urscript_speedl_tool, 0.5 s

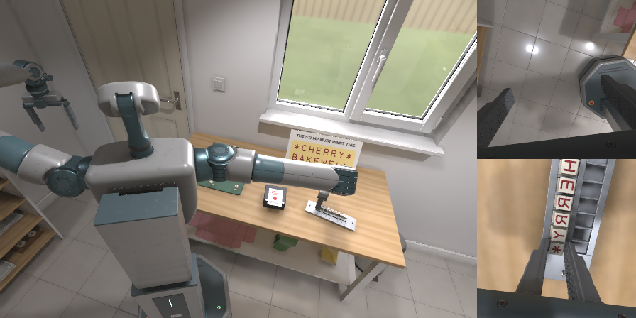R 490 1076 815, 0 100 0, -47 0 -88, 24. L -783 655 893, 0 100 0, 98 0 18, 128. Base. Camera 1112, 3 67 74, 100 -4 0

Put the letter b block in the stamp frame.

speedl(in_tool([-0.096, 0.004, -0.107, 0.00, 0.00, 0.22]), a=5) # right
rq_move(208) # right
speedl(in_tool([0.000, 0.001, 0.000, 0.00, 0.00, 0.00]), a=5) # left
rq_move(0) # left
set_base([0.000, 0.000, 0.000])
